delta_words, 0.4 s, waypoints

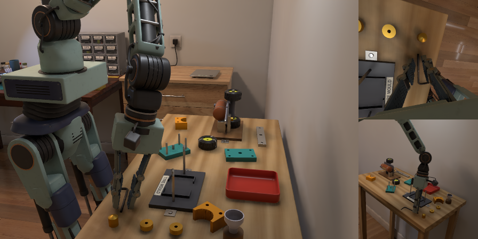R -126 405 619, -23 97 -6, -94 -24 -23, 20. Base. Camera 430, -1 34 94, 100 1 0

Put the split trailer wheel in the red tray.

R right 1 up 22 tipaway 1 ccw 1 tipright 4 close 1 B500500500
